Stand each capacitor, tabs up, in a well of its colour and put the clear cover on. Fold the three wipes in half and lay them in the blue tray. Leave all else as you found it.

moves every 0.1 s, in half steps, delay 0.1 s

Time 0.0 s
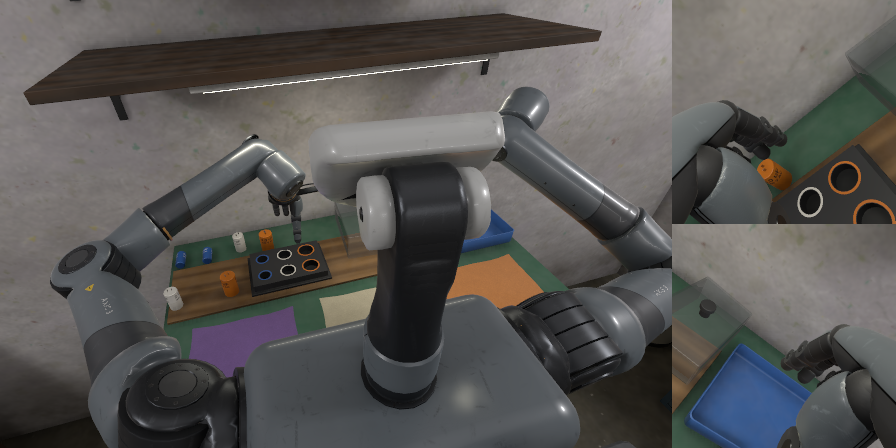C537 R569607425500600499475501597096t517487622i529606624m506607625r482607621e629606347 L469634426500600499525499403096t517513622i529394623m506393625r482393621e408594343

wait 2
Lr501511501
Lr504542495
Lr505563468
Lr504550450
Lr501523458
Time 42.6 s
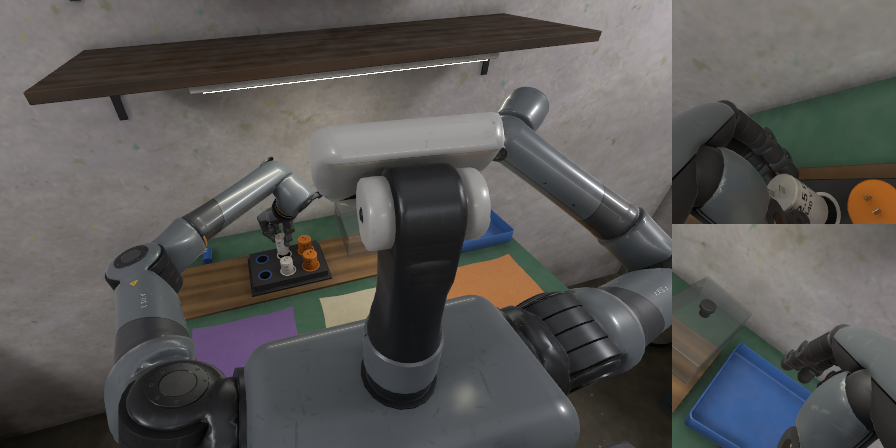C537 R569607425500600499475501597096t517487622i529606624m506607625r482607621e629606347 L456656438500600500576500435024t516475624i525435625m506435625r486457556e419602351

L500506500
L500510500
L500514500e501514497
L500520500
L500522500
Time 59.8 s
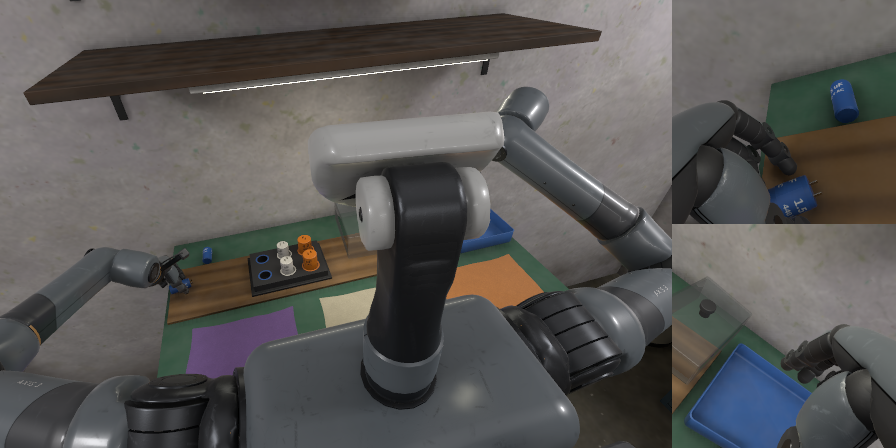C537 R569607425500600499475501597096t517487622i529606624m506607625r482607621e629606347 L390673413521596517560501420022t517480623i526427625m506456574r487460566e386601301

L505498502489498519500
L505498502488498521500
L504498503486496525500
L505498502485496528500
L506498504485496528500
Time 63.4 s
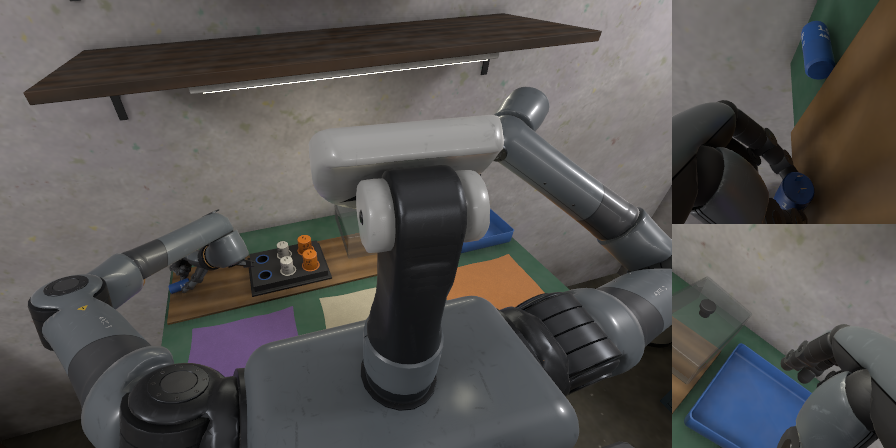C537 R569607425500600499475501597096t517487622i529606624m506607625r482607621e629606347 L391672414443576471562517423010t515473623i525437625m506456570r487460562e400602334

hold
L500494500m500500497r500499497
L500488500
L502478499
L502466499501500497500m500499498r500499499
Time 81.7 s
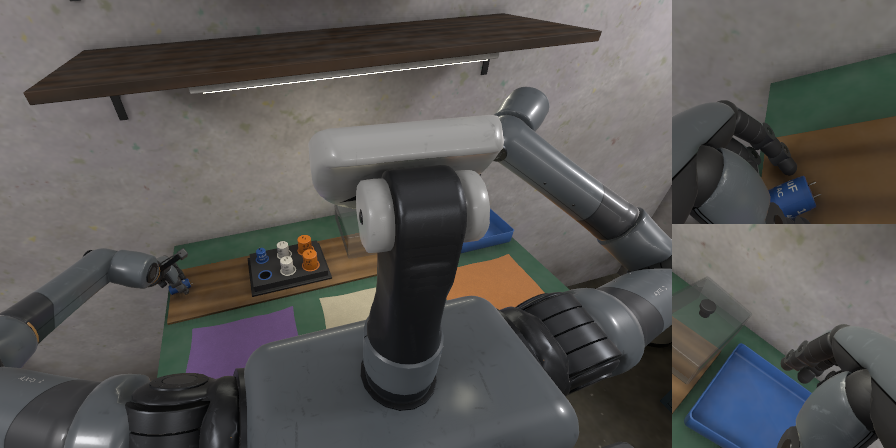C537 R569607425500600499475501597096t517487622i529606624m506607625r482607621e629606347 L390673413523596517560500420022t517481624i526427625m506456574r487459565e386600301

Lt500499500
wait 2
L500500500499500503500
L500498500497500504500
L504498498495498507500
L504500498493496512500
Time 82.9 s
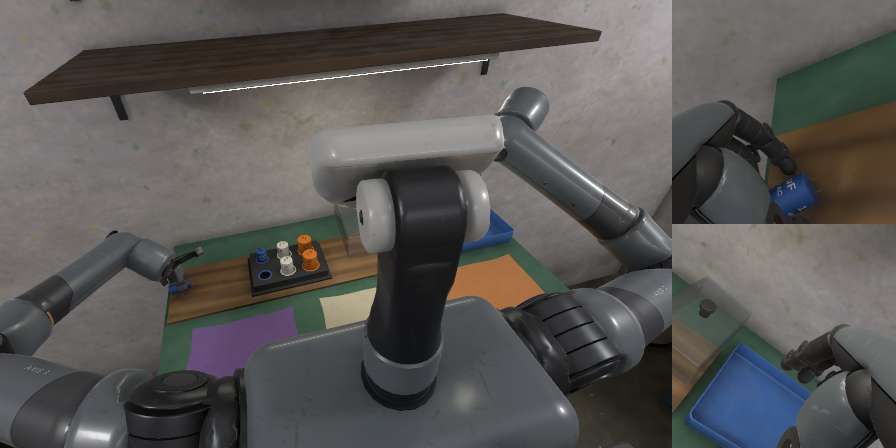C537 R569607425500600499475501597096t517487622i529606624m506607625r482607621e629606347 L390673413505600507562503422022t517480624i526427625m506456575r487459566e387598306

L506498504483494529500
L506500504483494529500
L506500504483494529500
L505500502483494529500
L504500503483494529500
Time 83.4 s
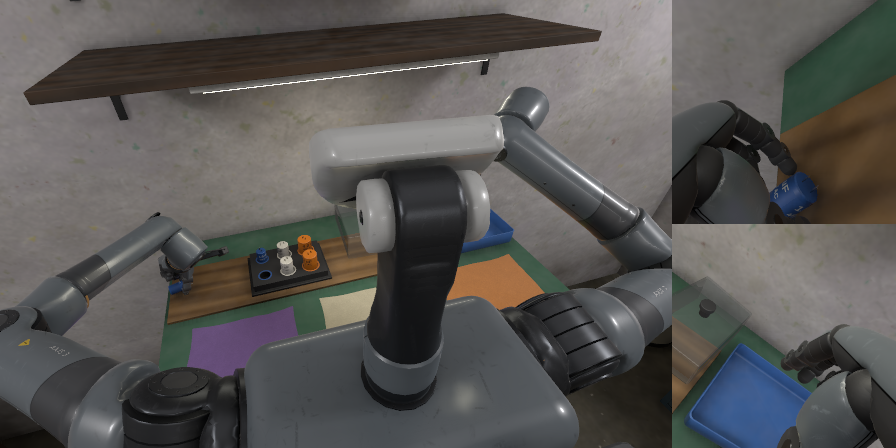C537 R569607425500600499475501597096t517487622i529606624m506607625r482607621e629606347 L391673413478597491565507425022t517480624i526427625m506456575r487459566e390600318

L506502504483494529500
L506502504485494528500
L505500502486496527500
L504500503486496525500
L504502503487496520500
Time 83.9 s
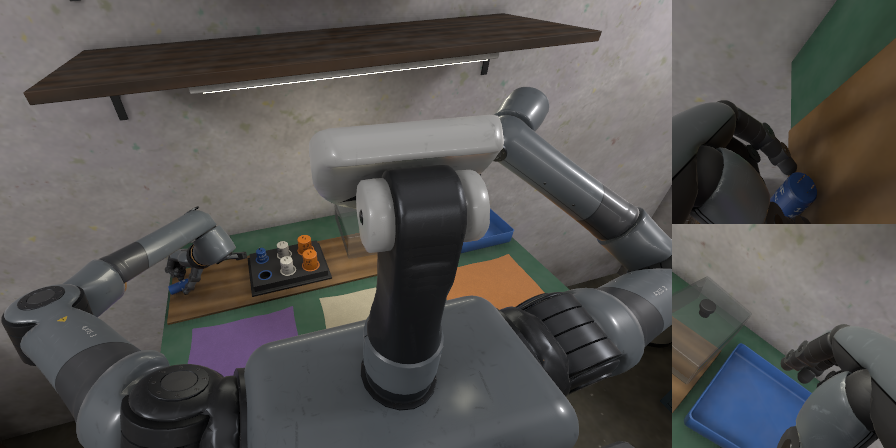C537 R569607425500600499475501597096t517487622i529606624m506607625r482607621e629606347 L391672414455586475566514426022t517480624i526427625m506456575r487459566e397601329

L503502501489496514500
L503502501494498510500
L503500501496500506500
Le506494508
hold
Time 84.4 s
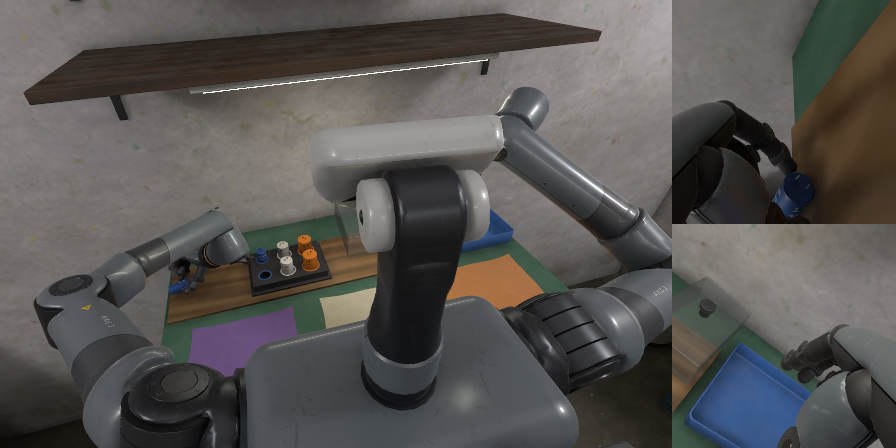C537 R569607425500600499475501597096t517487622i529606624m506607625r482607621e629606347 L391672414445577467566516427022t517480624i526427625m506456575r487459566e401603335

hold
L499502498500500500500
hold
L500500500
Lt500499500i500503499
L500502500t500495499i499507498m500500499r500500499
Lt500498500i500503500m500500501r500500501e503492505
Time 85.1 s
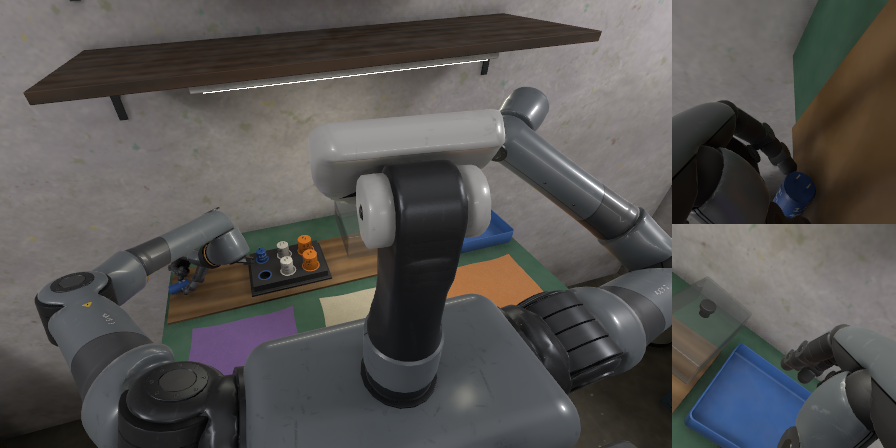C537 R569607425500600499475501597096t517487622i529606624m506607625r482607621e629606346 L391672414445577467566516427021t517480624i526428625m506456575r487459566e402602336

Lt500496500i500503500m500500501
Li500502501
Lt500496500i500504500
Lt500496500i500504500
L500500500t500496500i499505500
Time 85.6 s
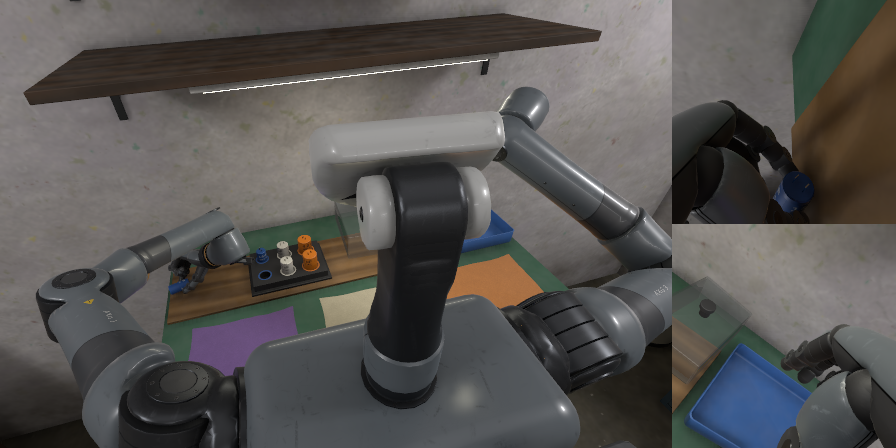C537 R569607425500600499475501597096t517487622i529606624m506607625r482607621e629606347 L391673414445577467566516427013t517474623i525435625m506456575r487459567e402601336

Lt501499499i500503499m500500499r500500499
Lt501495499i500506498m500500498r500500498
Lt501490498i499509497m500500497r500500497
Lm500500497r500500497
Lt501489497i499510497m500500497r500500497
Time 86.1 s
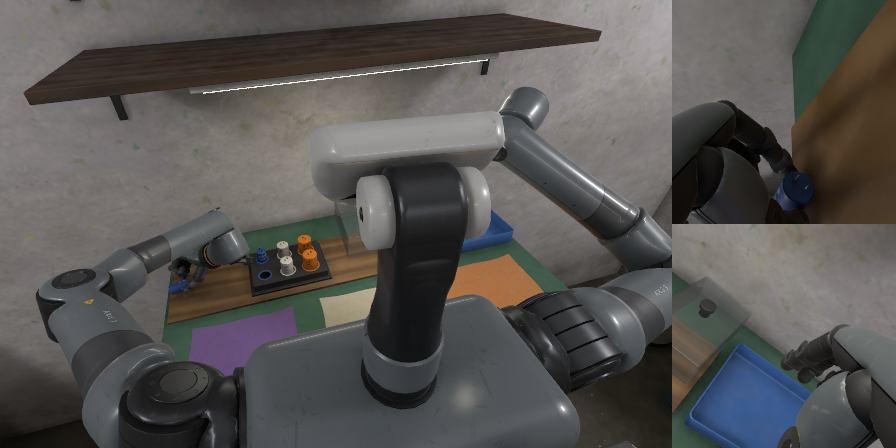C537 R569607425500600499475501597096t517487622i529606624m506607625r482607621e629606347 L391673414445577467566516427011t517473623i525436625m506456573r487459565e402601336

Lt502490498m500500497r500500497
Lm500500497r500500497
Lm500500497r500500497
hold
L500498500m500500497r500499497
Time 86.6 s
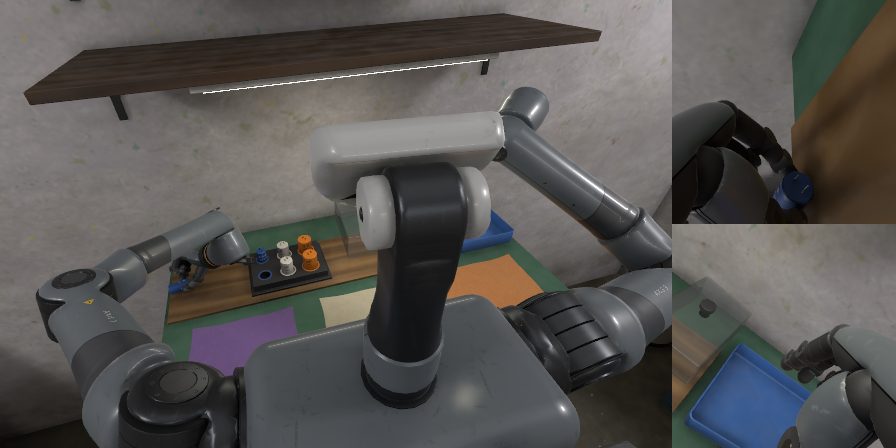C537 R569607425500600499475501597096t517487622i529606624m506607625r482607621e629606347 L391673414445577467566516427010t516473623i525436625m506456568r487459560e402601336

L500492500
L500484500m500500497r500499498
L500470500
L502460499502500499500
L505458497505500493500
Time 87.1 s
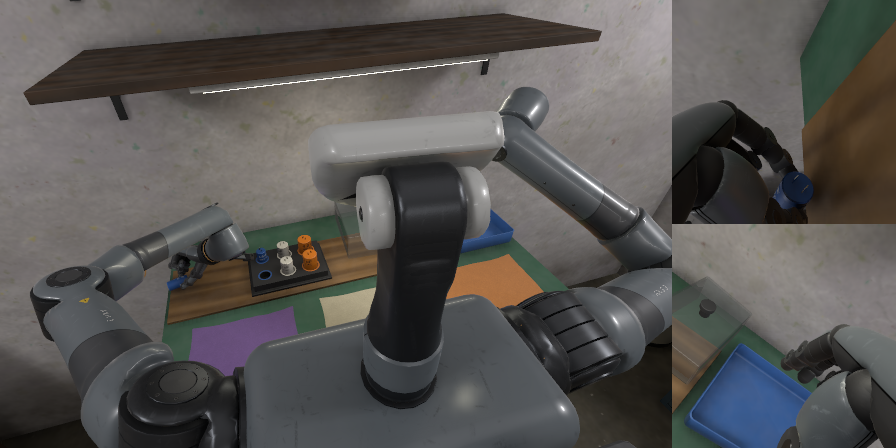C537 R569607425500600499475501597096t517487622i529606624m506607625r482607621e629606347 L391667414445577468566517427010t516473623i525436625m506456564r487458557e401598335

L512464496508498485500
L514470497513498478500
L517476498516498474500
L519478497517500471500
L519478497517500471500
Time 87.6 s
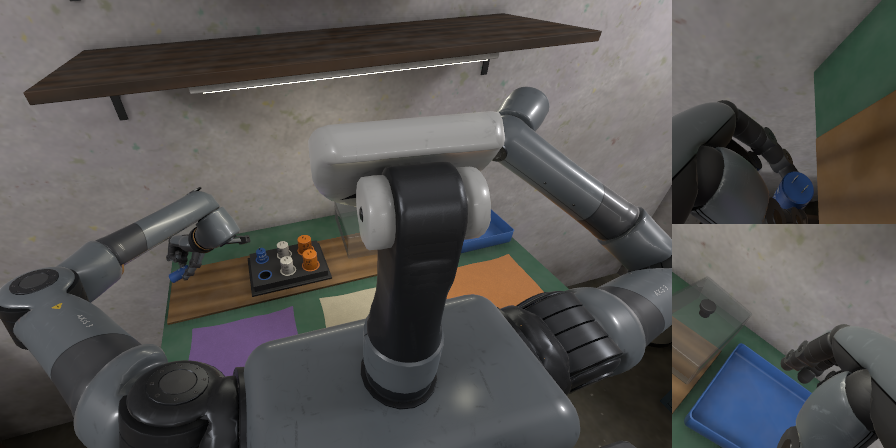C537 R569607425500600499475501597096t517487622i529606624m506607625r482607621e629606347 L396660414460588476569512429010t516473623i525436625m506456564r487458557e397594330

L519478497520498472500
L519478497520498472500
L519478497517500471500
L521478498517500471500
L528486497517498471500
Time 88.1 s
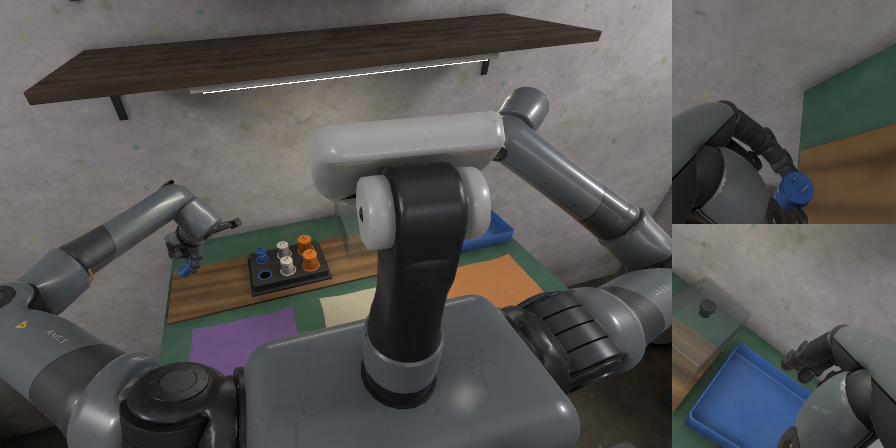C537 R569607425500600499475501597096t517487622i529606624m506607625r482607621e629606347 L402654414485599493572506431010t516473623i525436625m506456564r487458557e391592320

L533492499517498471500
L539496498517500471500
L544498498517500471500
L544500498518498473500
L545502500520498472500
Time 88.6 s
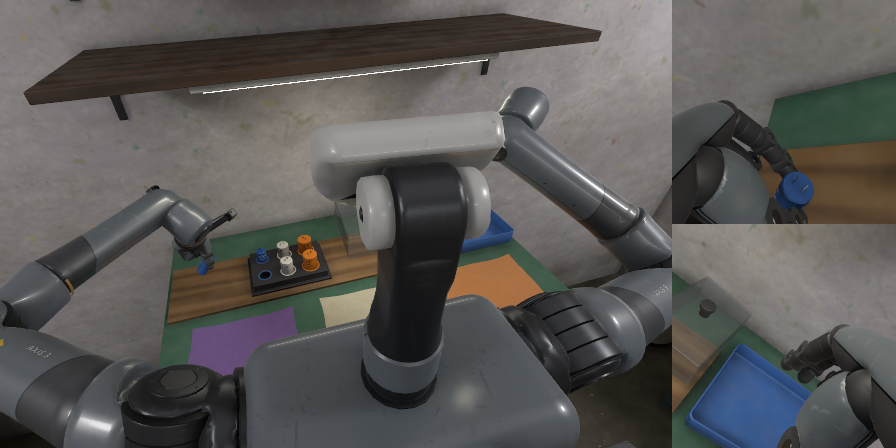C537 R569607425500600499475501597096t517487622i529606624m506607625r482607621e629606347 L414653414514598511574497433010t516473623i525436625m506456564r487458557e388592312

L545502500519500471500
L546502497517500471500
L544502498517498471500
L547502499517500471500
L547502499517500471500
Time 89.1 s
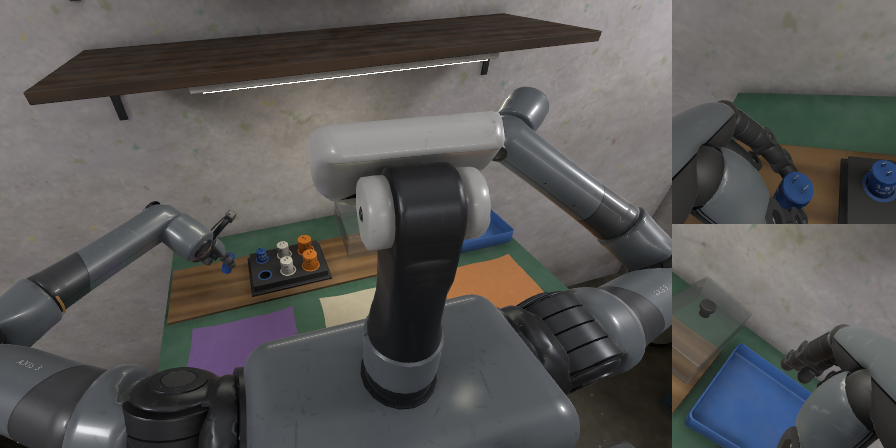C537 R569607425500600499475501597096t517487622i529606624m506607625r482607621e629606347 L428653415539588527573489432010t516473623i525436625m506456564r487458557e387594306

L544502498518500473500
L542504499518498473500t503490497m500499499r500499499
L540506500517498476500
L537510502514500479500
L530516503510500484500
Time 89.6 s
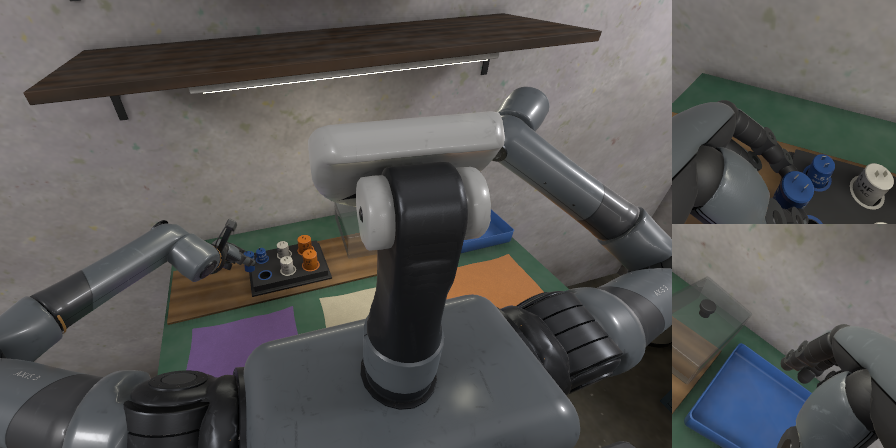C537 R569607425500600499475501597096t517487622i529606624m506607625r482607621e629606347 L439654415556573539570484431011t517473623i525436625m506455563r486457556e386597303

L526522503507500488500
L522522505506500490500
L515518504505500493500
L510512502
L504506500501500497500
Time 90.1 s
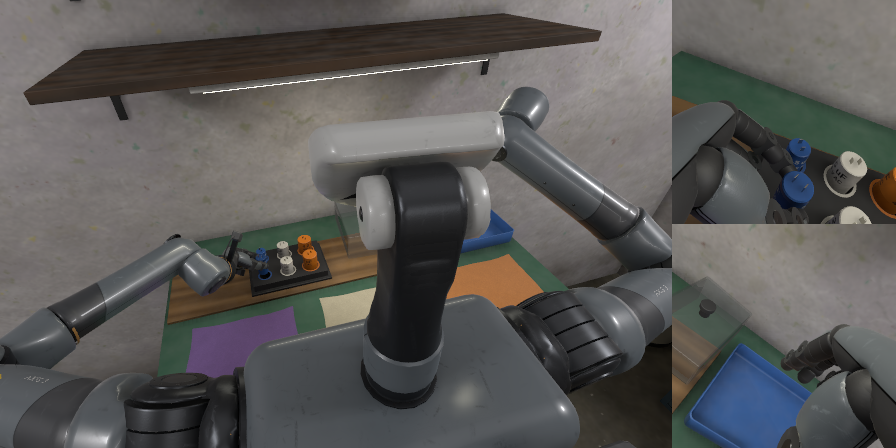C537 R569607425500600499475501597096t517487622i529606624m506607625r482607621e629606347 L445658416563565544569481430011t517473623i525436625m506455563r486457556e387603304

hold
hold
L498502501
L498506501
L500510500
L500514500
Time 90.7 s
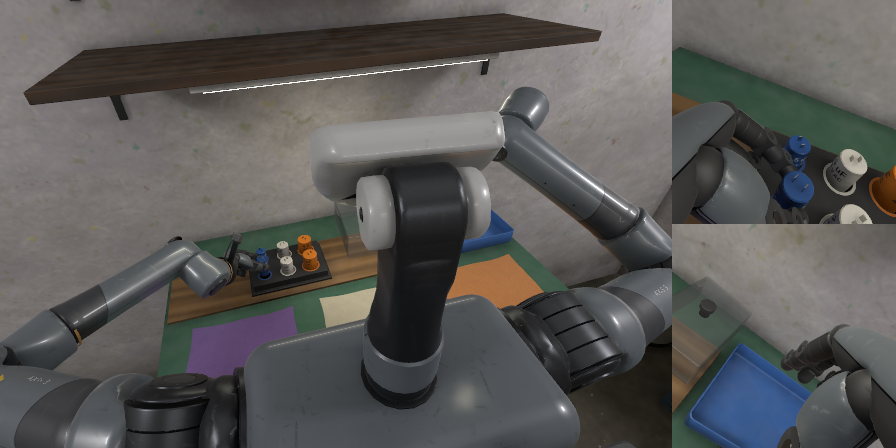C537 R569607425500600499475501597096t517487622i529606624m506607625r482607621e629606347 L445660416563564544568481430011t517473623i525436625m506455563r486457556e387604304

L500518500
L500520500
L500520500
L500516500
L500510500
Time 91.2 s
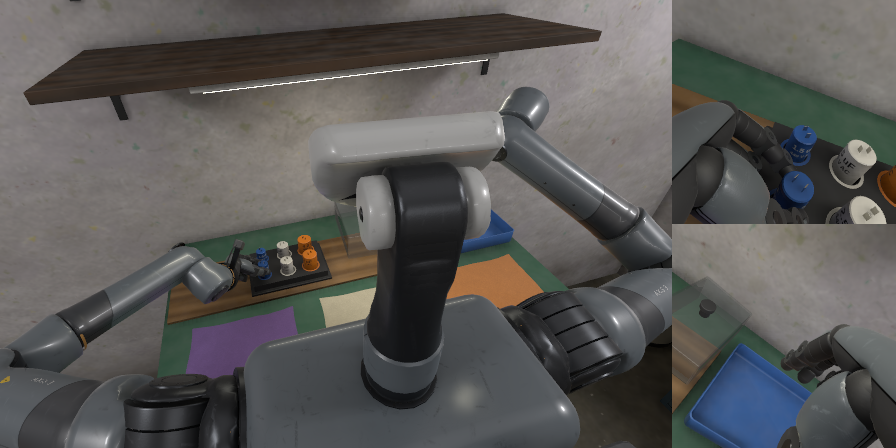C537 R569607425500600499475501597096t517487622i529606624m506607625r482607621e629606347 L445664416563564544568481430011t517473623i525436625m506455563r486457556e387607305

L500508500
hold
hold
hold
Lt501495499i499505499
Lt499500500i500501500
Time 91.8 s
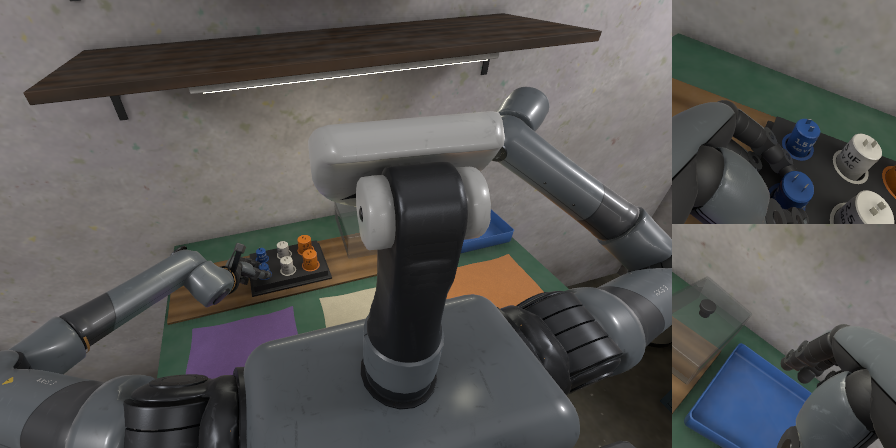C537 R569607425500600499475501597096t517487622i529606624m506607625r482607621e629606347 L445666416563564544568481430011t517473623i525436625m506455563r486457556e388608305

Lt500501500i500499500
Lt500502500i500499500
Lt501502500i500498500
Lt500503500i500497500
Lt501506500i501493500m500501504r500501504
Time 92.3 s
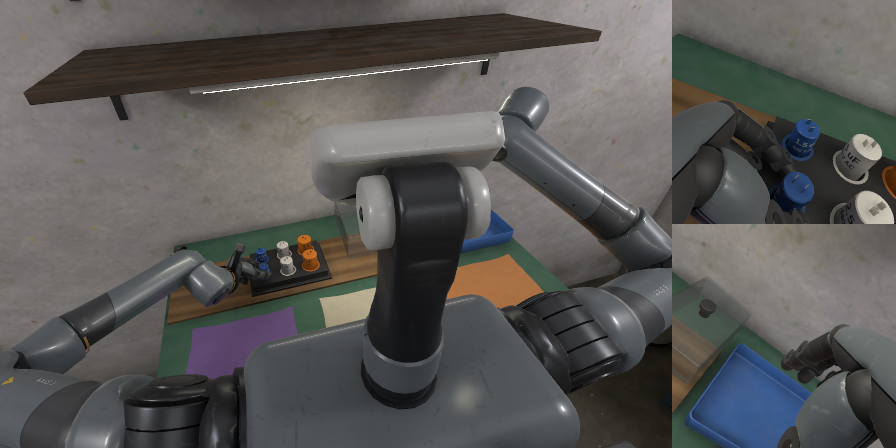C537 R569607425500600499475501597096t517487622i529606624m506607625r482607621e629606347 L445666416563564544568481430015t516476623i525434625m506455563r486457556e388608305

Lt500504500m500502507r500503506
Lm500502507r500503507
Lm500500506r500501506
Lm500499505r500500504
hold
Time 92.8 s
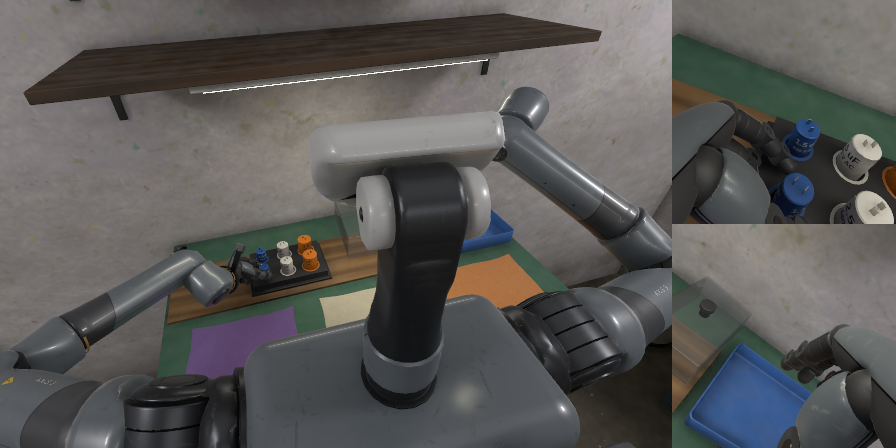C537 R569607425500600499475501597096t517487622i529606624m506607625r482607621e629606347 L445666416563564544568481430021t517480623i526427625m506457571r487460564e388608305

Lm500500502r500500501
Lr500500501
hold
R498500501m500499500 L497498499
R494502505500504500500 L496494497
R484506512500508500500t500502501i500499501r500498500 L494488496t500501501i500499500
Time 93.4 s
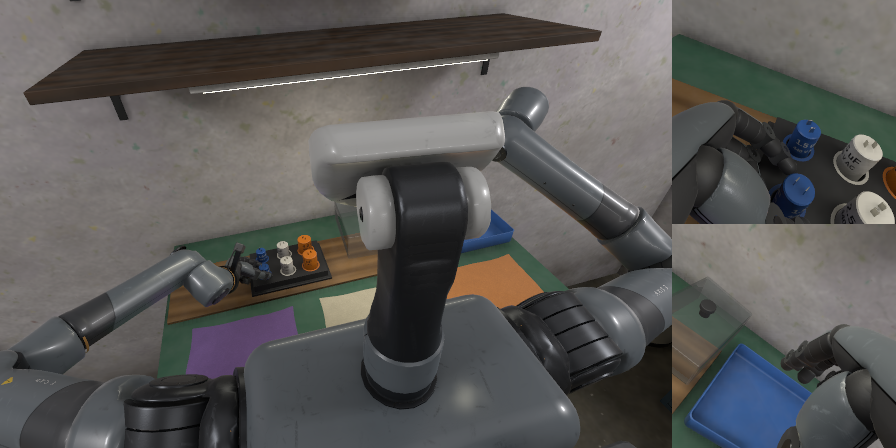C537 R568607425500600499476501597096t517487622i529606624m506607625r482607621e629606347 L445666416563564544568481430022t517480623i526427625m506456575r487460567e387608305

R474512520500512500500t500511503i500494502m500497501 L488480495
R464516527500516500500t500504501i500496501m500495500r500496500 L482472491t500501500
R456520533503520501500t500507502i499493502m500497500r500497500 L477466489
R446524540503524501500t500515503i499489502m500495500r500495500 L473464486499502503500
R441528547501528502500t500501500i500498500m500497500 L472466485498506505500
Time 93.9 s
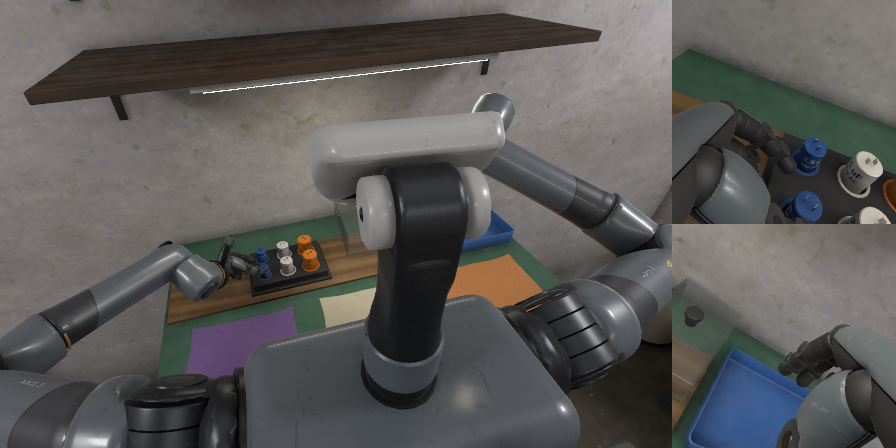C537 R558612433500600500493500600084t517498625i528596626m506602625r483601621e624601356 L439658414563565544568481429024t516481623i526426625m506456575r487460567e386600300

R436532552501530502500t500497499i500500499m500496500r500495500 L473472482498512510500
R435534553500530500500t500496499m500501500 L473478482499518512500
R435534550500530500500t500509501i500497501m500497500r500495500 L473482482498520514500
R435534550501532502500t500499499i500500499m500498499r500498500 L473484482498520514500
R435534550503532501500t500499499i500498499m500496500r500495500 L476482483498520514500
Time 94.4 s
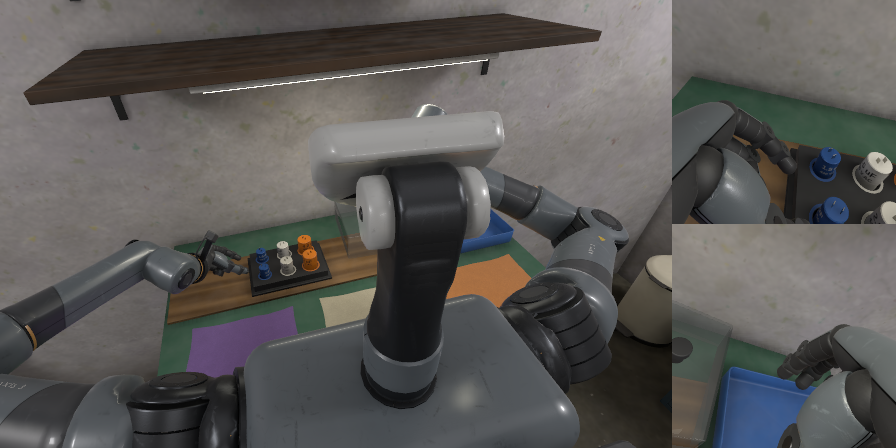C537 R540621447500600499522501597077t517502625i528594626m506597625r483595621e605606375 L432652409561572533559487420024t516481623i526426625m506456575r487460567e385591294

R435534550502530499500t500497498i500500499m500495500 L476482483499520516500
R435536550500530500500t500502499i500496500m500495500r500495500 L476482483499520516500
R437534549501530502500t500503500i500495500m500495500r500496500 L475484481498520514500
R441534547501528502500t500505500m500495500r500495500 L478486482498520514500
R449532541500526500500t500505500i500496500m500495500 L479488484497518513500
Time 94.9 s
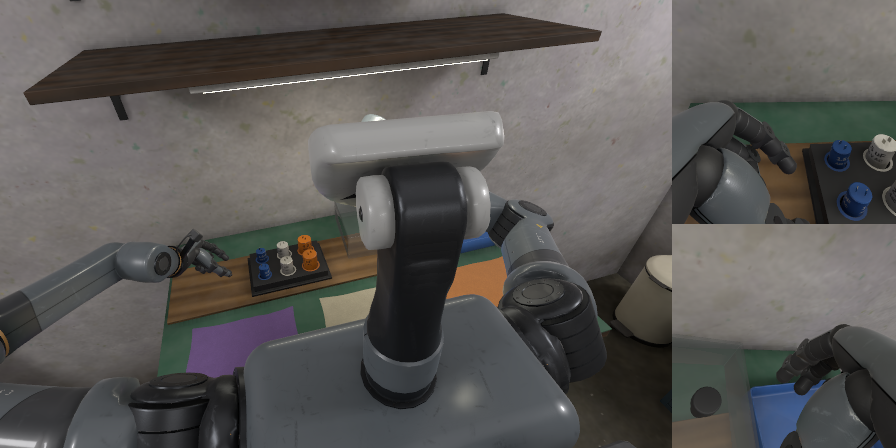C537 R525629460500600500547500588073t517501624i528590625m506591625r484589621e586608385 L426648404555580522546493412024t516481623i526426625m506456575r487460567e385588290

R459534534500520500500t500504500i500495500m500495500r500496500 L481488485499516512500
R470538524503514501500t500505500r500498500 L482490487498514510500
R479536517503510501500t500505500i500496500m500497500r500498500 L485494487499512507500
R486532512501506502500t500508500i500496500m500497500 L488496490499508507500
R492526506t501517498i499490499m500494499r500498500 L489498492500506504500
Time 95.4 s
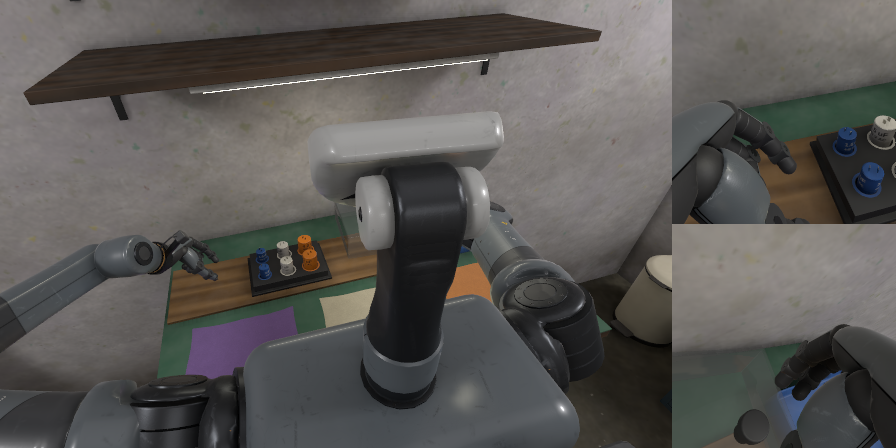C537 R515638467500600500560500580059t517509624i527584625m506585625r484585621e569609388 L421646400550585514535495406024t516481623i526426625m506456575r487460567e385585286

R497518504500502500500t500502500i500498500m500499500r500499500 L493500495499504503500
R496510502t500495500i500503500 L496500497499502503500
hold
R500500500i500502500
hold
